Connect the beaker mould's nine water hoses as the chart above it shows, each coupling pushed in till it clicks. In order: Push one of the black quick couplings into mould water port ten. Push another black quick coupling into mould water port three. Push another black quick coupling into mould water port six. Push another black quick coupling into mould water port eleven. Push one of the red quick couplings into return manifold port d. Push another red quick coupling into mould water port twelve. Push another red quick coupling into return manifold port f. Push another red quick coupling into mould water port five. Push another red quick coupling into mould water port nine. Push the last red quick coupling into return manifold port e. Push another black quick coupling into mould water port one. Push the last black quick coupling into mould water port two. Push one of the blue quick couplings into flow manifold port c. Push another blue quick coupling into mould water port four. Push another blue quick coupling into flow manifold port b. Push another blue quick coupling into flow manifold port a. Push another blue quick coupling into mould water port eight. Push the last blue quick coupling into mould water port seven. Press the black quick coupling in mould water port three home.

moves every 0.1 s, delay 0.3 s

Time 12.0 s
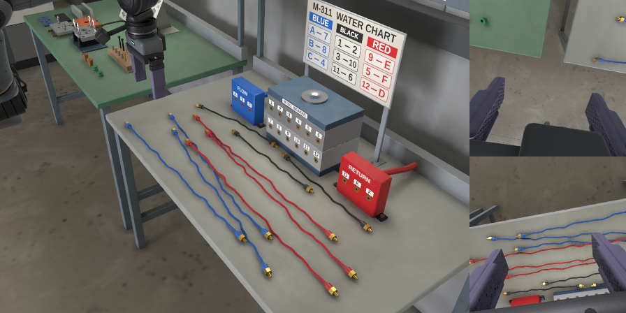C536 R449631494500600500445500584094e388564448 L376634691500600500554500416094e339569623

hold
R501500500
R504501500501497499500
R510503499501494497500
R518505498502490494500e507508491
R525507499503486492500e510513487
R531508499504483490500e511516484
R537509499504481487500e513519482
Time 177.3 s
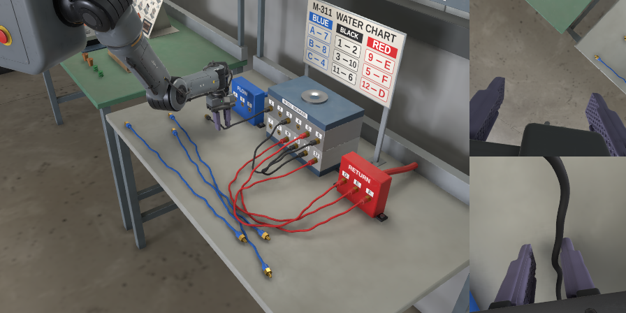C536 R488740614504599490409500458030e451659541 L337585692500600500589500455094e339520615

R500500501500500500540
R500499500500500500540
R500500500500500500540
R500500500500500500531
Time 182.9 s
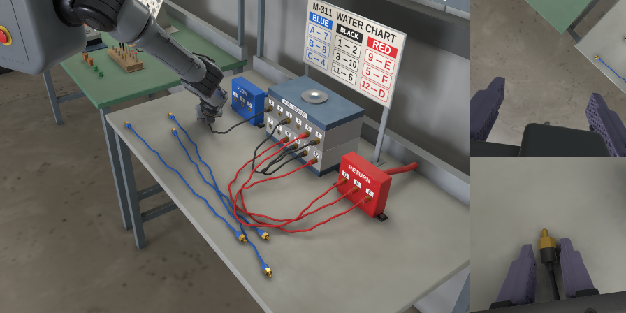C536 R470744645485570569598500521029e476647538 L337585692500600500589500455094e339520615

hold
hold
hold
hold
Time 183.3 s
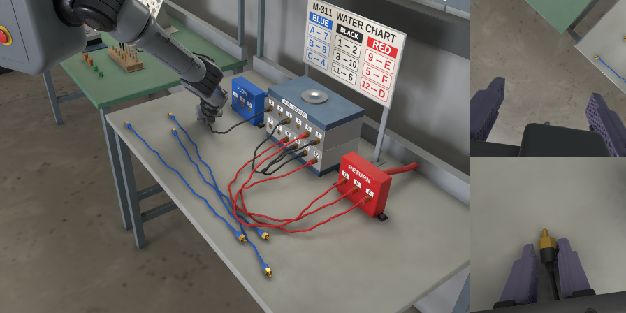C536 R470745645485570569598500522018e476646539 L337585692500600500589500455094e339520615

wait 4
R502489498
R505476496500501500500
R514461489500503500500
R521449481500505500500e534480460
R527446473499508500500
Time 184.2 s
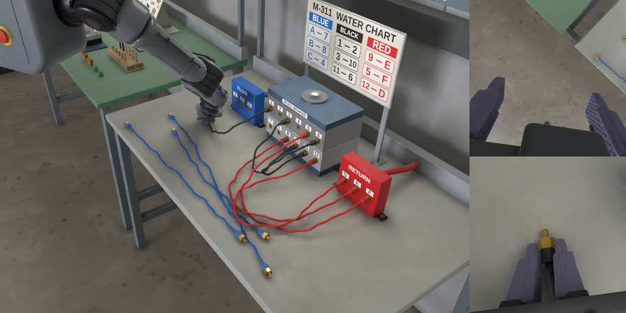C536 R470741644485571569598500521018e480645535 L337585692500600500589500455094e339520615

R530449470500513500500
R534453467500519500500
R537460463500525500500
R540471460500531500500
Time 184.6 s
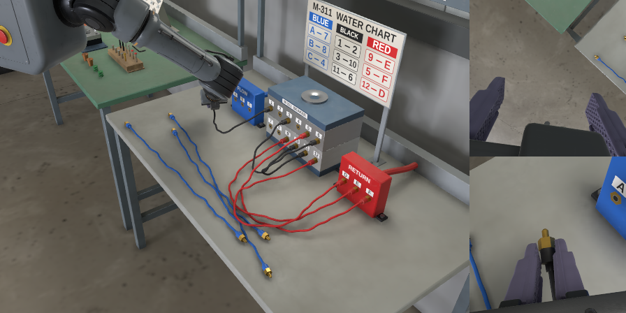C536 R480720635493571570599500510018e494634516 L337585692500600500589500455094e339520615

R540482459500534500500
R540491458500535500500
R542498456500536500500
R545503452500535500500
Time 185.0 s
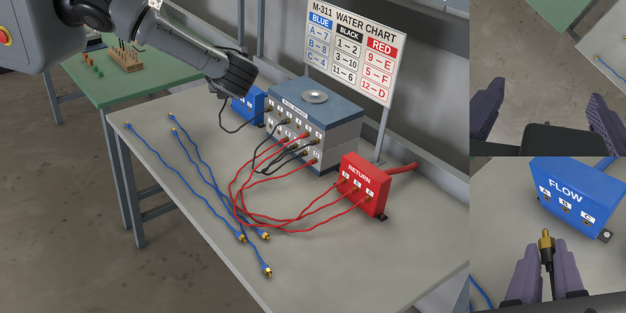C536 R497704618521571567595500470018e499625500 L337585692500600500589500455094e339520615

R546508453499532500500
R543519467499523499500
R536527486500513499500
R524521500500506500500
